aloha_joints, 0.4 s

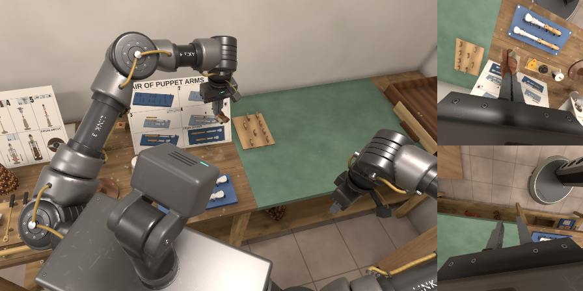R joints 137 47 -124 127 -74 26 107, 419 -332 312, 0 0 -100, -84 54 0, 28. L joints 122 1 -130 69 -64 44 21, 617 105 312, 0 0 -100, -69 72 0, 2. Torso joints 739. Base. Camera -50 -119 1047, 58 18 -80, 36 -93 5
[2.134, 0.012, -2.275, 1.210, -1.115, 0.763, 0.362, 0.01, 2.396, 0.826, -2.170, 2.215, -1.287, 0.449, 1.860, 0.25, 0.739, 0.000, 0.000, 0.000]

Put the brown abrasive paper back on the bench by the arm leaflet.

[2.135, 0.017, -2.276, 1.213, -1.115, 0.762, 0.359, 0.00, 2.391, 0.821, -2.170, 2.210, -1.286, 0.448, 1.859, 0.25, 0.739, -0.001, 0.000, -0.054]
